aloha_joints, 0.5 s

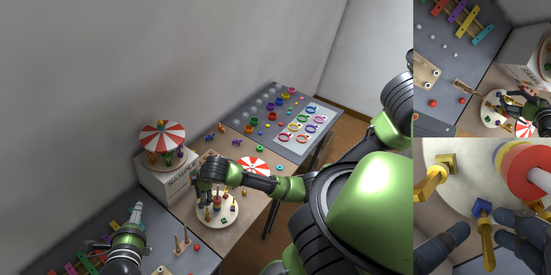R joints -37 13 97 -28 -85 -120, 507 60 71, -1 14 -99, -92 40 6, 21, tips 0 -20 146, 12 19 147, -12 18 146. L joints 51 12 135 86 -107 130, 437 368 337, 52 -27 -81, 44 -73 52, 126, tips 0 75 145, 12 -74 147, -12 -74 147. Torso joints 584. Base. Camera 123 457 934, 48 -53 -70, -75 -67 0
[0.891, 0.206, 2.359, 1.498, -1.870, 2.263, 1.00, 0.000, 0.075, 0.145, 0.012, -0.074, 0.147, -0.012, -0.074, 0.147, -0.654, 0.224, 1.687, -0.495, -1.484, -2.095, 0.17, 0.000, -0.020, 0.146, 0.012, 0.019, 0.147, -0.012, 0.018, 0.146, 0.584, 0.000, 0.000, 0.000]

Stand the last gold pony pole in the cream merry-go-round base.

[0.890, 0.206, 2.360, 1.497, -1.869, 2.264, 1.00, 0.000, 0.075, 0.145, 0.012, -0.074, 0.147, -0.012, -0.074, 0.147, -0.565, 0.280, 1.858, -0.422, -1.665, -2.232, 0.17, 0.000, -0.020, 0.146, 0.012, 0.019, 0.147, -0.012, 0.019, 0.147, 0.584, 0.000, 0.000, 0.000]
